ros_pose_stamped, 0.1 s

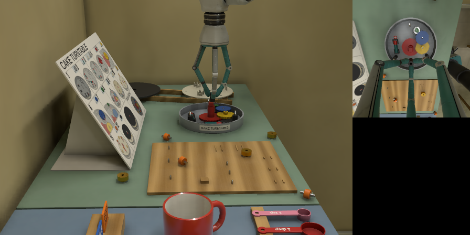R 367 -475 100, 0 1 -100, -60 80 0, 11, tips 0 -13 199, 10 5 199, -10 5 199. Base. Camera 910 558 459, -36 -87 -35, -92 38 -1
pose: {position: {x: 0.3674, y: -0.4749, z: 0.1005}, orientation: {x: -0.319, y: 0.948, z: 0.003, w: 0.002}}
gripper: {position: 0.0110}
thumb: {thumb_x: 0.0000, thumb_y: -0.0130, thumb_z: 0.1987}
index: {index_x: 0.0103, index_y: 0.0055, index_z: 0.1990}
middle: {middle_x: -0.0096, middle_y: 0.0054, middle_z: 0.1993}
base: {forward: 0.0000, left: 0.0000, turn_left: 0.000}

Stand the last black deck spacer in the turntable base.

pose: {position: {x: 0.3442, y: -0.5401, z: 0.1000}, orientation: {x: -0.318, y: 0.948, z: 0.001, w: 0.001}}
gripper: {position: 0.0000}
thumb: {thumb_x: 0.0000, thumb_y: -0.0070, thumb_z: 0.1968}
index: {index_x: 0.0039, index_y: 0.0009, index_z: 0.1967}
middle: {middle_x: -0.0025, middle_y: -0.0003, middle_z: 0.1964}
base: {forward: 0.0001, left: -0.0001, turn_left: 0.000}
